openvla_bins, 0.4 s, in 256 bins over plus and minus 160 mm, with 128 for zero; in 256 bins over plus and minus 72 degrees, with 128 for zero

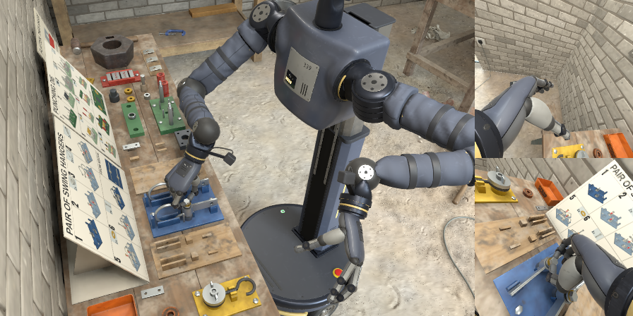R -145 129 1257, -3 72 69, -65 51 -57, 4, tips 18 33 106, 18 60 108, 7 45 63, -10 42 56, -22 42 51. L 158 230 894, -75 64 18, -49 -71 50, 96, tips 15 12 123, 21 -106 124, 4 -106 125, -13 -107 122, -28 -104 102. Base. Camera 1025, 3 -72 -69

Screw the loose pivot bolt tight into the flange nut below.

128 129 128 128 122 122 13 128 123 131 127 135 131 128 128 128 128 128 128 128 128 128 128 128 128 128 128 128 255 128 128 128 128 128 128 128 128 128 128 128 128 128 128 128 128 128 128
